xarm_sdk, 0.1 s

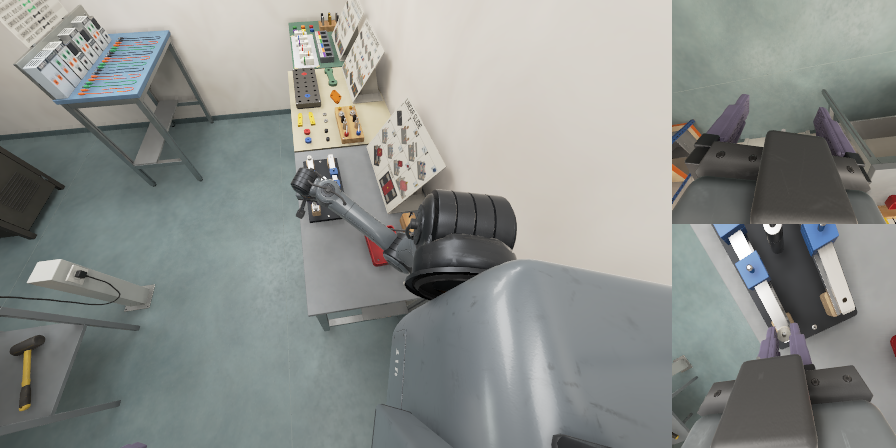R 371 -556 950, 2 -34 -94, -100 -7 0, 19. L 580 274 968, 0 0 -100, 0 -100 0, 94. Base. Head -77 60. Camera 175 -65 1674, 11 -49 -87, -98 -22 0
right.set_servo_cartesian([370.6, -555.7, 949.7, 179.9, -20.0, -85.9])
right.set_gripper_position(172)
left.set_servo_cartesian([579.8, 274.2, 968.4, 180.0, -0.1, 0.0])
left.set_gripper_position(850)
base.move(0.0, 0.0, 0.0)
head.move(-77.4, 60.2)

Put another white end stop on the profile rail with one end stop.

right.set_servo_cartesian([371.7, -556.4, 943.7, 180.0, -20.1, -85.8])
right.set_gripper_position(0)
left.set_servo_cartesian([579.2, 275.0, 968.7, 180.0, 0.0, 0.0])
base.move(0.2, 0.1, 0.0)
head.move(-77.3, 60.2)
